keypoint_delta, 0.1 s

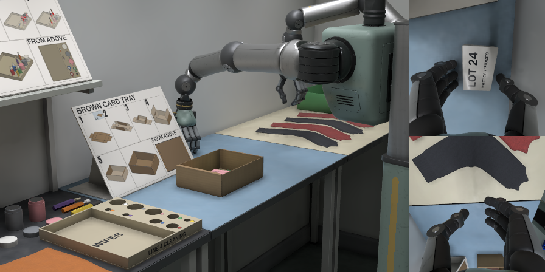R 326 481 2422, -1 100 0, 82 1 -57, 30, tips 0 -24 145, 23 23 147, 0 23 146, -23 23 147. L -89 625 2278, -7 100 0, -66 -4 75, 73, tips 0 46 145, 23 -45 146, 0 -44 146, -23 -44 147. Base. Camera 646, 0 25 97, 100 1 0

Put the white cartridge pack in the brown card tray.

R500500500496500502504500497t500500500i500500500m500499500r500499500 L500501500502500497496500504t500500500i500502500m500502500r500501500 B500500500
